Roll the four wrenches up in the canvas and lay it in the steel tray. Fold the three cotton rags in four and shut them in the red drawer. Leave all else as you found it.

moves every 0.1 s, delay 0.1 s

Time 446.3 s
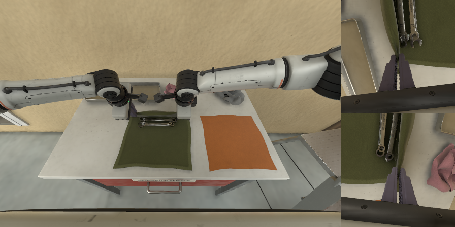C551 R512619344500592538500462592005e582534301 L458619344500592538499538408006e391544287 E500552

R500502490505500500500 L500502490505500500500
R500503490505501500500 L500503490506500500500
R500504490505500500500 L500504491506500500500
R500505491505500499500 L500505491505500500500
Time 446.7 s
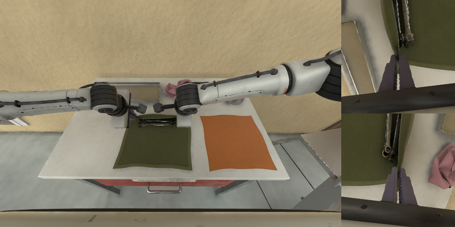C551 R512621339500589546501454589005e583535301 L459621340500589546499546411006e389546285 E500552

R500504493504500499500 L500503493504500500500
R499503495503500500500 L500502495503500500500e499501498
R500502497 L500502498e500498500
hold
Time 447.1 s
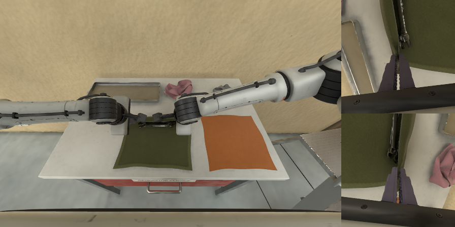C551 R512622337500587550501450587005e582537301 L459622337500587550499550413006e388547284 E500552

hold
hold
R500499499 L500500498
R500500497 L500500496501500500500
R500500494501500500500 L499500494
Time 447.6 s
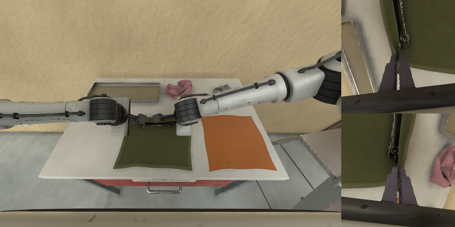C551 R512622337500587550500450587005e582537301 L459622337500587550499550413006e388547283 E500552

R500501493 L499501493
R501501492501500500500 L500501493501500500500
R500502491 L500502492
R500502492e497498501 L500502491501500500500
